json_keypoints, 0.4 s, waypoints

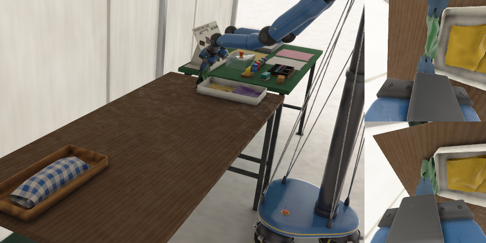R 703 -157 933, 44 16 -88, -90 3 -44, 2. L 706 -41 932, 40 -31 -86, -90 3 -43, 2. Base. Camera -76 2245 1632, 33 -86 -40, -92 -39 7
{"right": {"points": [651.1, -177.0, 1038.9, 713.5, -157.7, 937.6, 693.5, -157.1, 927.8]}, "left": {"points": [657.7, -3.3, 1035.3, 696.3, -40.5, 927.3, 716.3, -41.2, 937.0]}, "base": [0.0, 0.0, 0.000]}

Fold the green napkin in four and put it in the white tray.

{"right": {"points": [604.1, -174.9, 1015.2, 665.8, -156.6, 913.3, 646.3, -156.0, 903.9]}, "left": {"points": [610.1, -1.6, 1011.6, 649.5, -38.9, 904.1, 667.6, -39.5, 912.8]}, "base": [0.0, -0.1, 0.000]}
